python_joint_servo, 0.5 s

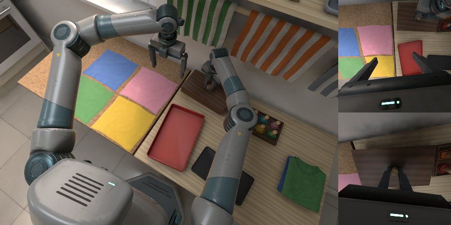R joints 85 4 -91 41 -93 85 -121, 792 -64 853, 0 0 -100, -38 -93 0, 27. L joints 107 26 -90 89 105 -98 64, 634 119 1095, 0 0 -100, 0 -100 0, 128. Torso joints 668. Base. Camera 151 -128 1779, 39 19 -90, 44 -90 -1
right.servo_j([1.482, 0.076, -1.587, 0.720, -1.618, 1.485, -2.110])
right.gripper.move(0.027)
left.servo_j([1.871, 0.462, -1.566, 1.551, 1.835, -1.712, 1.110])
left.gripper.move(0.128)
torso.move(0.668)
base.move(0.000, 0.000, 0.000)

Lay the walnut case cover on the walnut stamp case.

right.servo_j([1.567, 0.173, -1.563, 0.852, -1.584, 1.570, -2.085])
right.gripper.move(0.000)
